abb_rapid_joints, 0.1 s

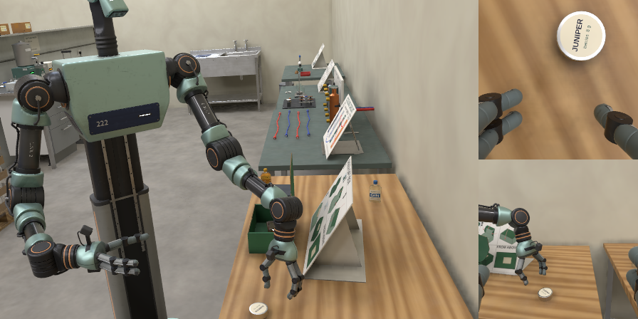R joints -5 16 91 109 -60 -5, 503 -131 1042, 50 87 0, 87 -50 0, 126, tips 0 -75 146, 12 74 147, -12 74 147. L joints 32 5 46 18 -73 14, 589 232 825, 9 -22 -97, -94 -35 -1, 68, tips 0 43 145, 12 -42 147, -12 -42 146. Torso joints 857. Base. Camera 1491 -396 1599, -82 48 -32, 53 85 -7
T_ROB_R: MoveAbsJ [-5.3,16.2,90.9,108.7,-59.9,-5.3], vmax, fine, tool0;
T_ROB_R: g_MoveTo 126.1;
T_ROB_R: Set_thumb [0.0,-75.0,145.6];
T_ROB_R: Set_index [11.5,73.7,146.7];
T_ROB_R: Set_middle [-11.5,73.7,146.7];
T_ROB_L: MoveAbsJ [31.9,4.8,45.6,17.9,-73.4,13.8], vmax, fine, tool0;
T_ROB_L: g_MoveTo 67.6;
T_ROB_L: Set_thumb [0.0,42.8,145.3];
T_ROB_L: Set_index [11.5,-41.6,147.0];
T_ROB_L: Set_middle [-11.5,-42.2,146.4];
Set_torso [857.0];
Set_base [0.0,0.0,0.0];

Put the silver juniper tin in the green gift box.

T_ROB_R: MoveAbsJ [-5.3,16.2,90.8,108.7,-59.9,-5.3], vmax, fine, tool0;
T_ROB_R: Set_thumb [0.0,-74.9,145.6];
T_ROB_R: Set_index [11.5,73.6,146.8];
T_ROB_R: Set_middle [-11.5,73.6,146.8];
T_ROB_L: MoveAbsJ [29.4,5.2,55.5,18.0,-80.6,16.0], vmax, fine, tool0;
T_ROB_L: Set_index [11.5,-41.9,147.0];
T_ROB_L: Set_middle [-11.5,-42.1,146.5];
